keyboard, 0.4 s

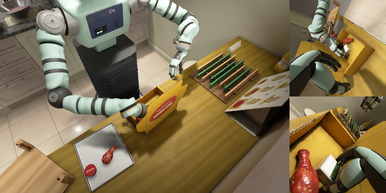R 19 676 350, 11 99 -6, 87 -7 48, 54, tips 13 5 105, 18 72 105, 3 72 105. L 143 551 510, 23 94 -25, 69 3 72, 40, tips 13 -13 104, 18 -65 105, 4 -65 106. Base. Camera 1445, -2 82 57, 100 3 0

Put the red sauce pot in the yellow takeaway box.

R> a3 r52 s2 thumb 0 2 0 L> x1
